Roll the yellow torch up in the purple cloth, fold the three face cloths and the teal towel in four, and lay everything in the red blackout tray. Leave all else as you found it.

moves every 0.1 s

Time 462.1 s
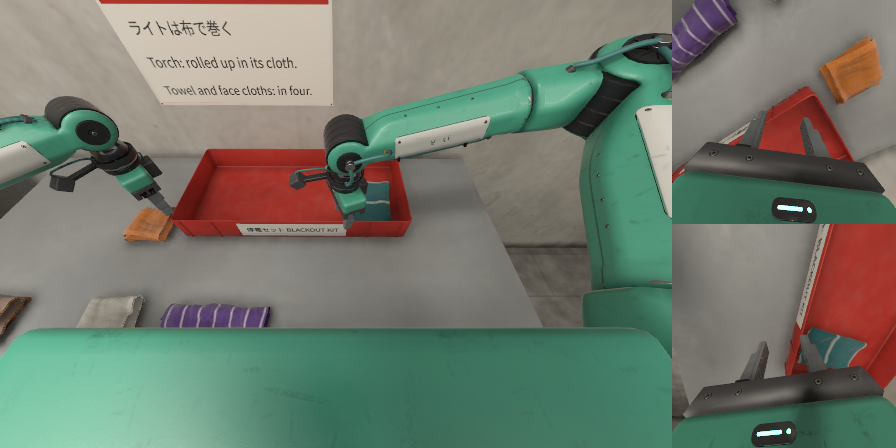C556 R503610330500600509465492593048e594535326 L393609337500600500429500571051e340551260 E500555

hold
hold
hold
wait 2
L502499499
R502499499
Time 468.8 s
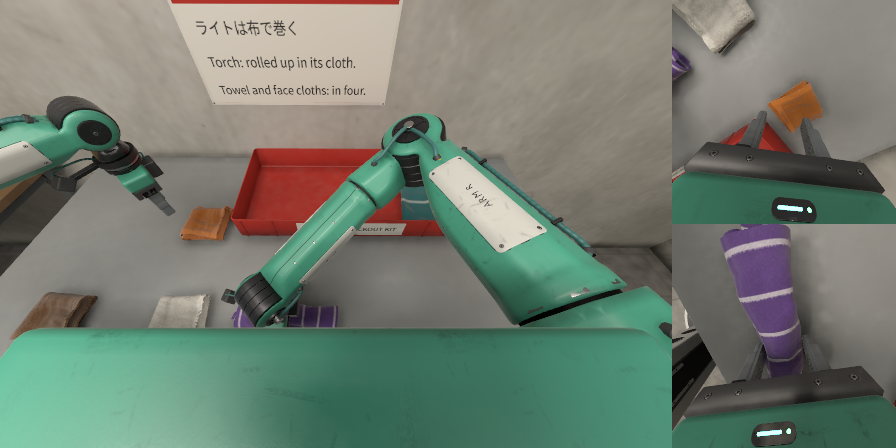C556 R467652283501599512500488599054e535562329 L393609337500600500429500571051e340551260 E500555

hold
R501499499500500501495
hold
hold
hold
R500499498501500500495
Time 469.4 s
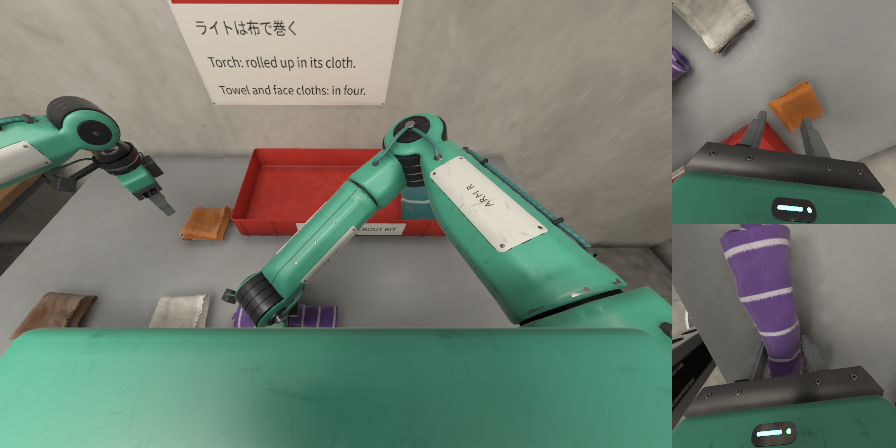C556 R467652283500599512500488599049e535562329 L393609337500600500429500571051e340551260 E500555

hold
R501499499500500500495
hold
R501500500500500500495
hold
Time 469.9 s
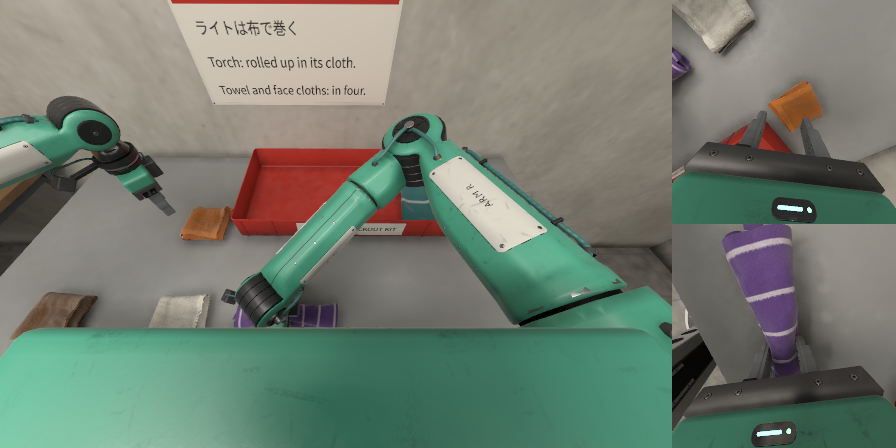C556 R467652283500599512500488599034e535562329 L393609337500600500429500571051e340551260 E500555

R501499499500500500495
R501499499
hold
hold
R501500500501500500495
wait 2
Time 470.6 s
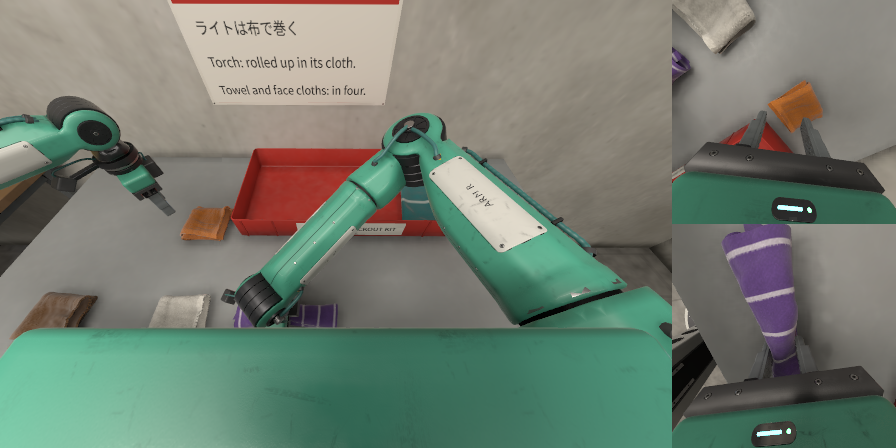C556 R467652283500599512500488599033e535562329 L393609337500600500429500571051e340551260 E500555

R501492499
R501483500
R502474502
R504467503e508477503
R505464504e511474503
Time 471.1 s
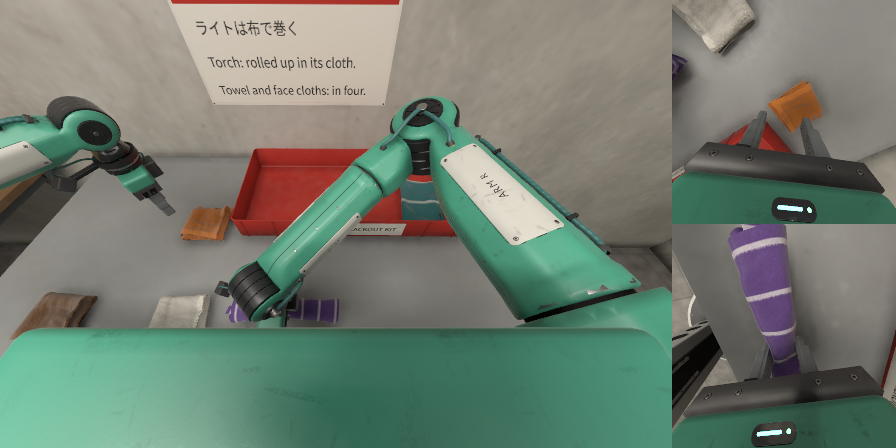C556 R468641284500599512500488599033e537556330 L393609337500600500429500571051e340551260 E500555

R506464506
R508466509
R510468512
R514471516
R517475518
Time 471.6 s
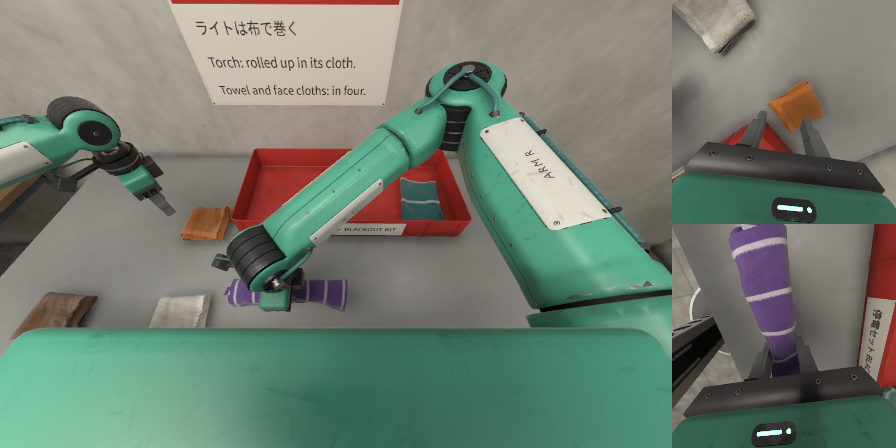C556 R473624291500599512500488599033e547544332 L393609337500600500429500571051e340551260 E500555

R519478520
R520480521
R520481523
R520482523
R520482522
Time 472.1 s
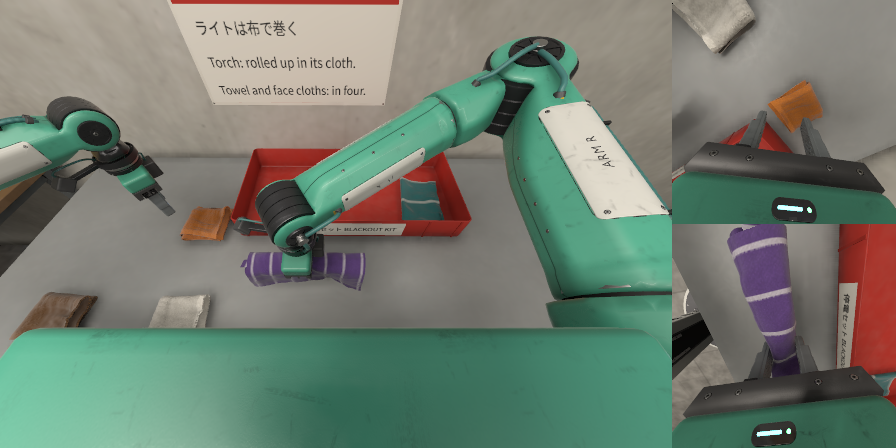C556 R483614303500599512500488599033e564538332 L393609337500600500429500571051e340551260 E500555

R520482521500500500500
R519483520
R517485518
R514487515
R510490510
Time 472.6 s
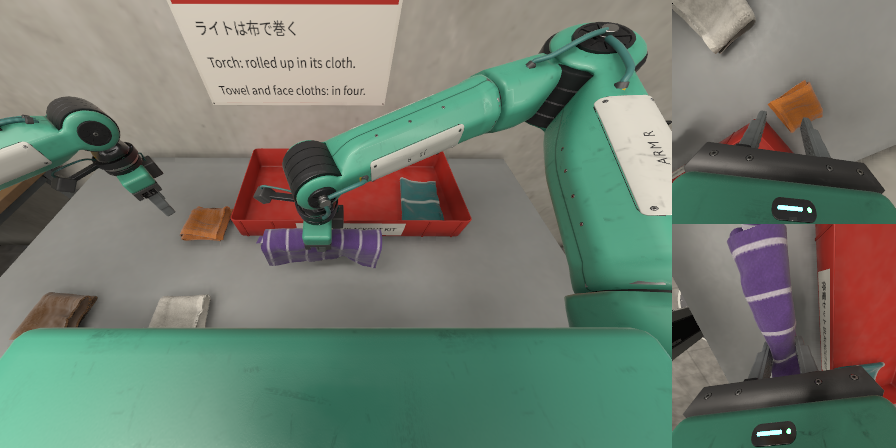C556 R491607313500599512500488599033e578534329 L393609337500600500429500571051e340551260 E500555

R505495504
hold
R501499499
hold
hold
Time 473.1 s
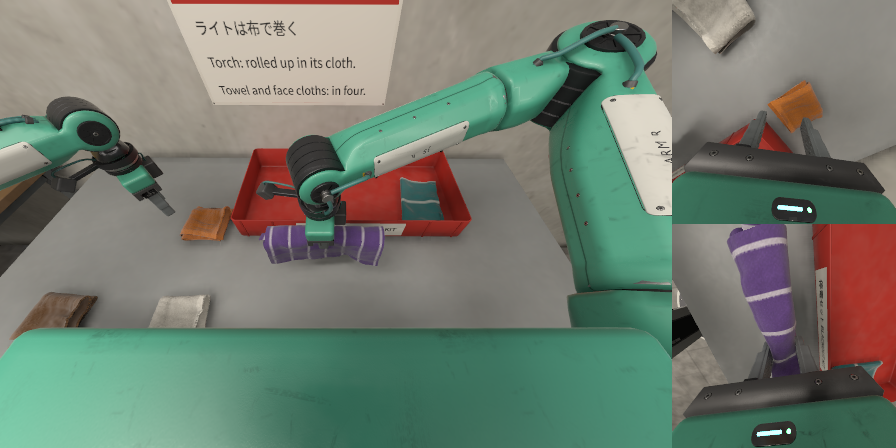C556 R492606313500599512500488599033e580533329 L393609337500600500429500571051e340551260 E500555

hold
hold
hold
hold
hold
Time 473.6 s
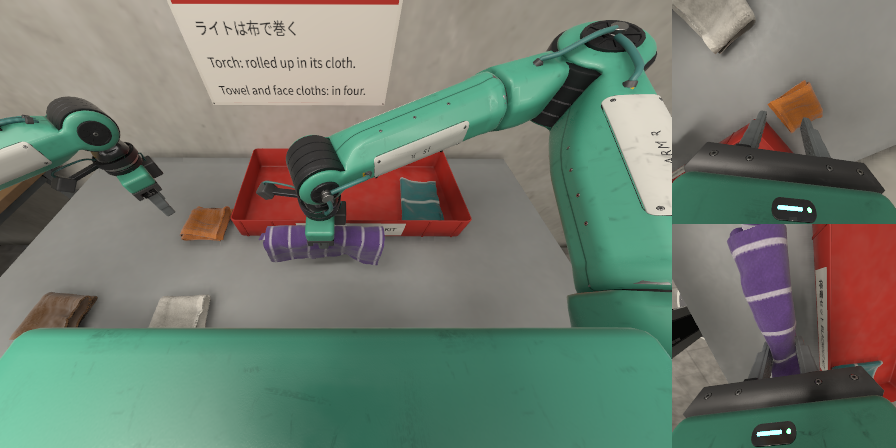C556 R492606313500599512500488599033e580533329 L393609337500600500429500571051e340551260 E500555

hold
R501499500
R503499507
R504498515e507498498
R506498524
R507498530
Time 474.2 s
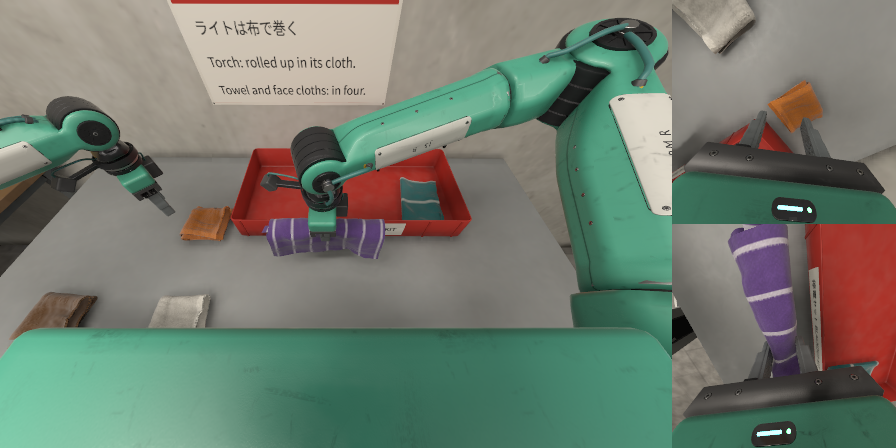C556 R493606319500599512500488599033e583533328 L393609337500600500429500571051e340551260 E500555

R508498534
R508498534
R508498533
R508498533
R508498534
